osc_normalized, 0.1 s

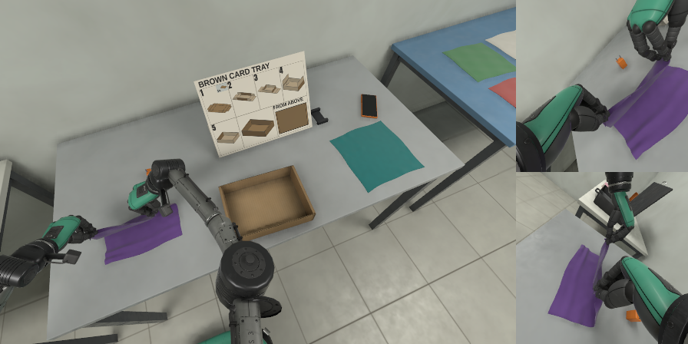R 604 -73 909, 1 8 -100, 12 99 9, 0, tips 13 38 124, 21 45 124, 3 48 126, -13 47 122, -27 49 109. L 600 106 911, 13 -4 -99, -96 25 -14, 0, tips 15 -46 124, 22 -51 126, 4 -48 125, -13 -47 121, -28 -49 109. Base. Camera 220 -313 1601, 49 -15 -86, -35 -94 -4

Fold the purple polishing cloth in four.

[-0.018, 0.003, -0.016, 0.000, 0.000, 0.000, 0.99, 0.000, 0.000, 0.000, 0.000, 0.000, 0.000, 0.000, 0.000, 0.000, 0.000, 0.000, 0.000, 0.000, 0.000, 0.000, -0.021, 0.003, -0.015, 0.001, -0.017, 0.006, 1.00, 0.000, 0.000, 0.000, 0.000, 0.000, 0.000, 0.000, 0.000, 0.000, 0.000, 0.000, 0.000, 0.000, 0.000, 0.000, 0.000, 0.000, 0.000]
